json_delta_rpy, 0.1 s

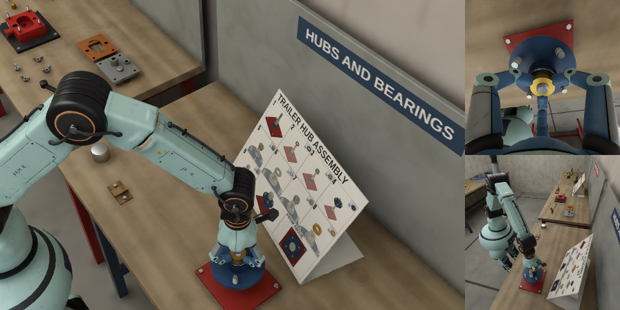R 413 -334 120, 0 0 -100, -67 -75 0, 30, tips 0 -23 131, 20 12 130, -19 11 130. Base. Camera 0 -876 1242, 40 54 -75, 80 -60 -1

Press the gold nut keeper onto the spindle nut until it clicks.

{"arm": {"position": {"x": -0.6, "y": 0.6, "z": -0.1}, "grip": 0.10, "thumb": {"thumb_x": 0.0, "thumb_y": -7.0, "thumb_z": 5.0}, "index": {"index_x": 9.0, "index_y": 5.3, "index_z": 9.8}, "middle": {"middle_x": -9.6, "middle_y": 5.2, "middle_z": 9.4}}}
